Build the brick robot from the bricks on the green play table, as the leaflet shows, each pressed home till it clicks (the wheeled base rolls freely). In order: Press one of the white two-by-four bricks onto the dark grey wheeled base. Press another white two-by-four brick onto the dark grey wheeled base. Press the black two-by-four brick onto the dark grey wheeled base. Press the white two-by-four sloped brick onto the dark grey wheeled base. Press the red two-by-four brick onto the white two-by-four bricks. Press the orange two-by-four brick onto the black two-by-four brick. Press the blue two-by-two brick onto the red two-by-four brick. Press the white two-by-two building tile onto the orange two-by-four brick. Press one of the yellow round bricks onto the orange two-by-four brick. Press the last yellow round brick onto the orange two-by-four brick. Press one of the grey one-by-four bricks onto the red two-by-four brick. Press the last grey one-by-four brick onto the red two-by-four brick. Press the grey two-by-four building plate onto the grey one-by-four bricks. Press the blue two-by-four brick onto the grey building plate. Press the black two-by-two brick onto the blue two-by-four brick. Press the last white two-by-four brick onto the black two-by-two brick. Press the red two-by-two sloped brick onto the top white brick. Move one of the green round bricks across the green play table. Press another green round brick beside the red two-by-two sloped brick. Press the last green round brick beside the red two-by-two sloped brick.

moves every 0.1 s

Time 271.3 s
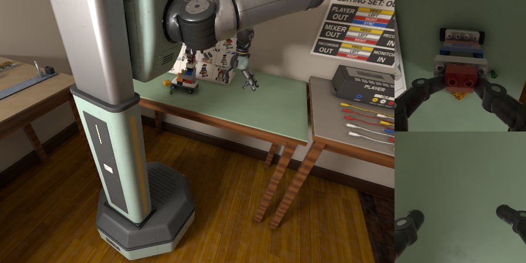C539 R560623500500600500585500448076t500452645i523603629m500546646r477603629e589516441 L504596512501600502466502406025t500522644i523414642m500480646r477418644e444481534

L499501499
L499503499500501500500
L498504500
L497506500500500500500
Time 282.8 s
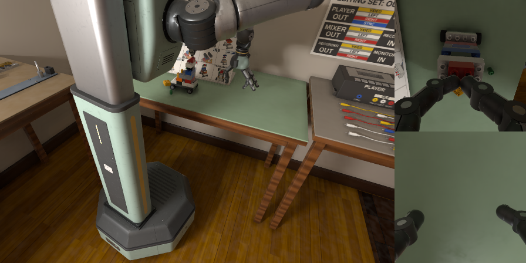C539 R560622500500600500585500448076t500452645i523603629m500546646r477603629e589516441 L505591512500600500465500406000t500508645i523397629m500493647r477400631e442479533

Lt500489495i500504503m500517491r500500499
Lt500488494i500506505m500519490r500505504
Lt500495498i500506505m500509497r500510507
Lt500498499i500506505m500505498r500506504
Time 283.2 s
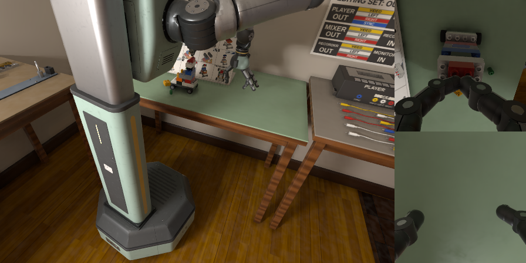C539 R560622500500600500585500448076t500452645i523603629m500546646r477603629e589516441 L505591512500600500465500406000t500507644i523403633m500494646r477409639e442479533

L499502500i500506505m500504498r500501500
L499505500t500498499i500506504m500504498r500494496
L498507499i500506504
L497507498t500498499i500503502r500493495
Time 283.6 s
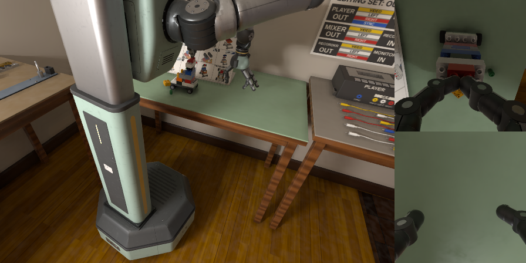C539 R560622500500600500585500448076t500452645i523603629m500546646r477603629e589516441 L505593511500600500465500406000t500508644i523410638m500494646r477408638e443480534

L497508498
L496511498t500489494i500499499m500519490r500497498
L496511499t500481489i500502501m500531480r500499499
Lt500478487i500505503m500536475r500501501
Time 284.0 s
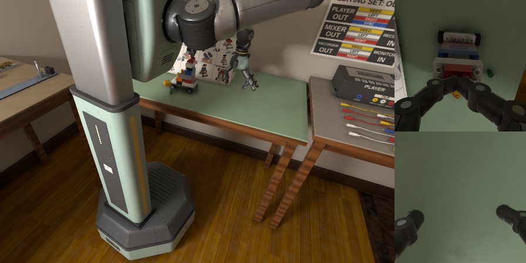C539 R560622500500600500585500448076t500452645i523603629m500546646r477603629e589516441 L505594511500600500465500406000t500505642i523411639m500494645r477406636e443481534

Lt500480489i500507504m500536476r500503502
Lt500479489i500507504r500505504
Li500507504
Lt500504503i500482487m500501501r500489491
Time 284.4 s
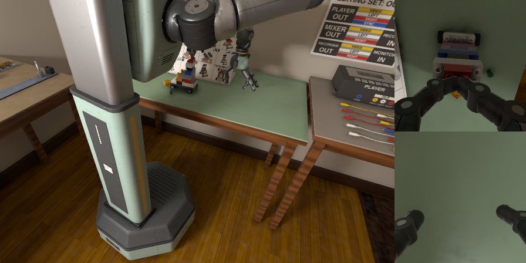C539 R560622500500600500585500448076t500452645i523603629m500546646r477603629e589516441 L505594511500600500465500406000t500504642i523418643m500494645r477410639e443481534

L498508501t500502503m500502501
L499503502
L499499502
L500497502t500494497i500499500m500514493r500501500
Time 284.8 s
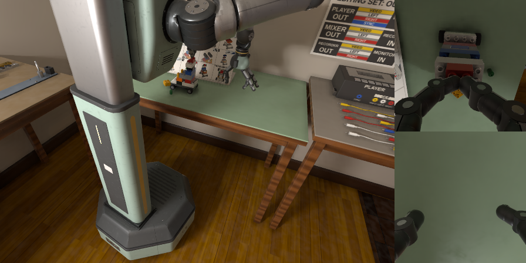C539 R560623500500600500585500448076t500452645i523603629m500546646r477603629e589516441 L505593511500600500465500406000t500507644i523399630m500494647r477398630e443481534

L500496501t500483491i500503503m500528483r500504503
L499497500t500476486i500506505m500537474r500506505
Li500506505r500506505
Li500506505r500506505
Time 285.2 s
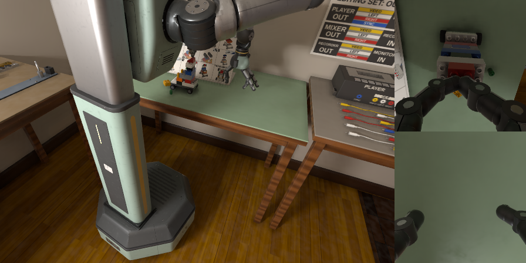C539 R560622500500600500585500448076t500452645i523603629m500546646r477603629e589516441 L505592512499600500465500406000t500506643i523403634m500495646r477403634e443480534

Li500506505r500507505
Li500507505r500507504
R499498500m500498500 L498499499i500506504r500506504
R496482498t500504500m500495500 L484495490500496500500t500486491i500501501m500527482r500501501
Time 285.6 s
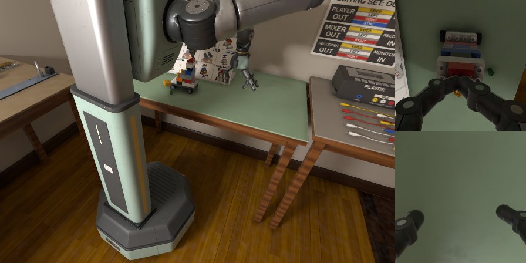C539 R560621500500600500585500448076t500452645i523603629m500545646r477603629e589516441 L504592511499600500466500406000t500505643i523411640m500495646r477411640e443480533

R492463495t500508500m500491500 L467490479500490500500t500505498i500493495m500503495r500492495
R482453489t500511500m500489500 L457489478499480499500t500520501i500488490m500482500r500488491
R473451485t500511500m500488500 L455493484499469499500t500522501i500490491m500477501
R464456483t500512500m500488500e490474495 L460498496498462500500t500520502i500494495r500493494e468501513
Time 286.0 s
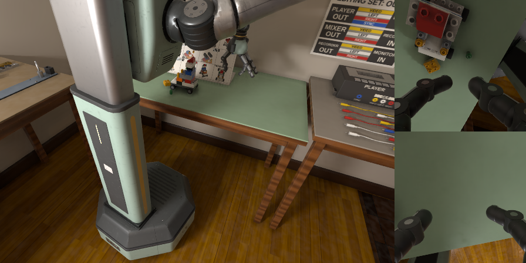C539 R552601495500600501585500448054t500462645i523603629m500533646r477603629e588507435 L487588503501600499502499400024t500521644i523401632m500480646r477401632e431478537

R457465482499500499500t500511500m500496500 L467500507498460500500t500512501i500496496m500488501r500496496
R450474483t500504500m500496500 L473501516498459501500t500505500m500496500
R445481485498500500500t500505500m500497500 L477502523497459501500t500502500i500499499m500499500
R441489489498500500500t500502500i500499501m500496500 L480503528497458501500r500499499e467512514
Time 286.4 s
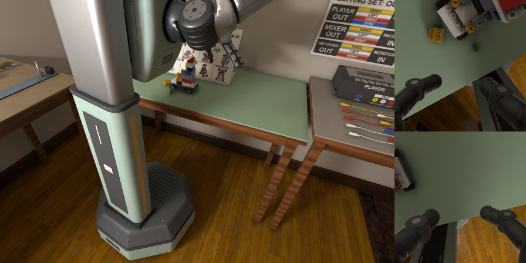C539 R533592488502600500585498447042t500469645i523603629m500529646r477603629e582497439 L477589510501600497554496416038t500529644i523398629m500473647r477398629e416481544

R440496494t500510498i500496503m500485497r500496503e471481541 L482503531498459501500e469511511
R440504497499500500500t500502500i500499500m500499500r500499500 L483503534499460501500t500499500m500501500e470512510
R440511501499500500500t500505499i500499500m500494499r500500501 L483504535499461501500e470514510
R442519505499500500500t500498501i500503498m500506502r500502498 L484505537498461501500e471515508
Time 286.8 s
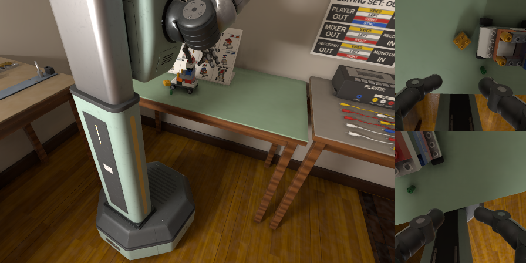C539 R505594488504600499585496447030t500474644i523601630m500522645r477601630e567490460 L469591527503600495595496470037t500528645i523397629m500473647r477398629e402487549

R446525509499500500500i500501500 L484505539498460501500e472515507
R451532512i500501500 L483505540498460502500e474516506
R458538513500500500500r500501500 L484505539498461502500e477516505
R467545512 L485505539498462502500e479520507
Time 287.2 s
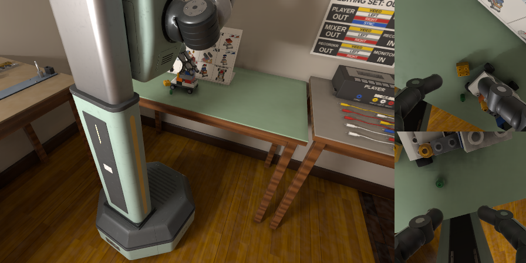C539 R486606493505600497585495447036t500473645i523603629m500526647r477602629e546497484 L462593543504600493597498523037t500528645i523397629m500474647r477398629e389494551

R475550510 L484505540498462502500e479525509
R485547507 L483506540498462502500e482522506
R493540504 L482507540498462503500e486516503
R499524500501500500500 L482507538498462503500e490512502
